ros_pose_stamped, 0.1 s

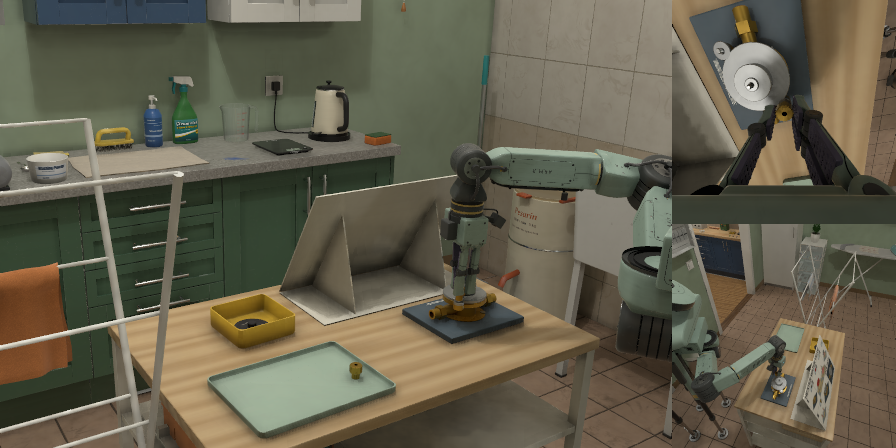R 611 -142 103, 0 0 -100, -79 61 -1, 21. Base. Camera 95 1178 681, 50 -81 -31, -85 -53 3
pose: {position: {x: 0.6115, y: -0.1416, z: 0.1027}, orientation: {x: -0.441, y: 0.898, z: -0.002, w: 0.002}}
gripper: {position: 0.0211}
base: {forward: 0.0000, left: 0.0000, turn_left: 0.000}

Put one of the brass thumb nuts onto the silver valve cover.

pose: {position: {x: 0.6121, y: -0.1408, z: 0.1017}, orientation: {x: -0.441, y: 0.898, z: 0.002, w: 0.000}}
gripper: {position: 0.0312}
base: {forward: 0.0001, left: 0.0000, turn_left: 0.000}
